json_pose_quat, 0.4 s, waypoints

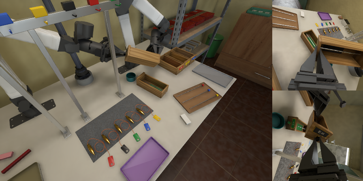R 175 190 973, 68 67 -28, 1 37 93, 10. L 263 342 924, 59 -62 -52, -53 -78 33, 7. Camera 650 -97 1301, -54 41 -74, 62 78 -2
{"right": {"position": [0.175, 0.190, 0.973], "rotation": [0.302, 0.210, 0.772, 0.519], "gripper": 0.010}, "left": {"position": [0.263, 0.342, 0.924], "rotation": [0.278, 0.851, -0.180, 0.406], "gripper": 0.007}}

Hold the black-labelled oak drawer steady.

{"right": {"position": [0.176, 0.194, 0.971], "rotation": [0.301, 0.211, 0.771, 0.520], "gripper": 0.006}, "left": {"position": [0.263, 0.345, 0.922], "rotation": [0.277, 0.851, -0.181, 0.408], "gripper": 0.000}}
